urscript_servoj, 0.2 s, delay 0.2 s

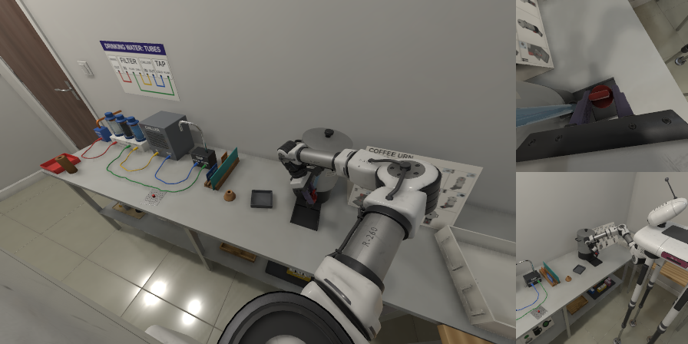R joints 32 104 -112 94 -90 101 -22, 749 -24 160, -10 -57 -82, -98 18 0, 36. Torso joints 677. Base. Camera 248 29 715, 69 26 -68, 35 -94 0
servoj([0.5560, 1.8093, -1.9523, 1.6329, -1.5726, 1.7573, -0.3841])
rq_move(171)
set_torso([0.677])
set_base([0.000, 0.000, 0.0000])

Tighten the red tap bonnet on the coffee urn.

rq_move(146)
set_base([0.000, 0.000, -0.0002])
